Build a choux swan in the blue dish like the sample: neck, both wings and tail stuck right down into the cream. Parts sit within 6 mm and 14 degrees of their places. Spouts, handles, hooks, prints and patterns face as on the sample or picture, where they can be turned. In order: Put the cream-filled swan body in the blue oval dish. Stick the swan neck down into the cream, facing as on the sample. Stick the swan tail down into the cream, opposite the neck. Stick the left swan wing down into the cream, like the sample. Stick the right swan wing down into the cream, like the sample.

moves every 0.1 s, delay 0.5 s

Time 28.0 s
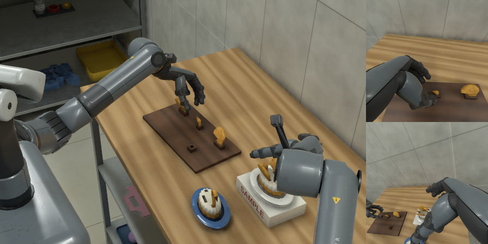C538 R548682456459559570590511543096t517487622i529606624m506607625r482607621e533685330 L508739570534583455438483423037t517480624i526426625m506427625r487460567e414717512

L501506497t500495500i500504500m500505500
L500502499t500495500i500504500m500505500
Lt500495500i500505500m500506500
Lt500495500i500505500m500506500
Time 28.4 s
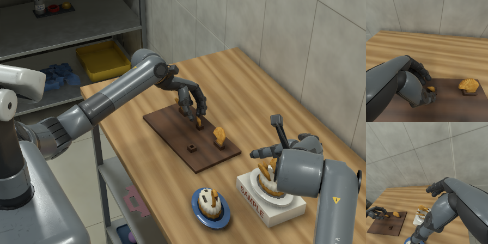C538 R549682456459559570590511543096t517487622i529606624m506607625r482607621e533685330 L510746567533583454437483424026t517474624i525431625m506432625r487460567e414721509

Lt500495500i500505500m500506500
Lt500495500i500505500m500506500
Lt500495500i500505500m500506500
Lt500498499i500501499m500501499
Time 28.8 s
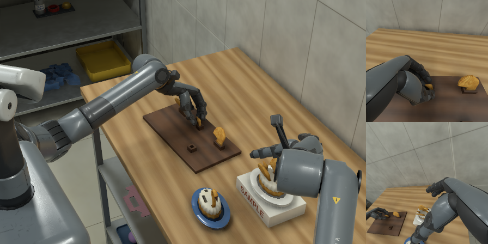C538 R548682456459559570590511543096t517487622i529606624m506607625r482607621e533685330 L510748567533583455437483424014t517468624i525436625m506439625r487460567e414721509

Lt500495498i500502499m500501499r500500499
Lt500495498m500500499r500500497
Lt501495498i500504499m500502499
Lt501496499r500500497
